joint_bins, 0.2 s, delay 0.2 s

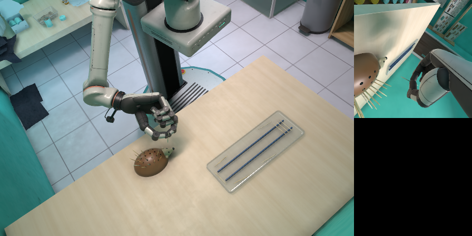R joints 81 43 103 39 105 86, 417 -465 134, 96 -25 -14, 23 96 -18, 0, tips 25 58 155, 27 73 156, 9 62 101, -14 58 89, -31 57 80. Torso joints 520. Base. Camera 821 -728 954, -44 34 -83, 73 68 -11

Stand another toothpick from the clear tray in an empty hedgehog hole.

129 128 133 137 126 125 1 128 128 128 128 128 128 128 128 128 128 128 128 128 128 128 128 128 128 128
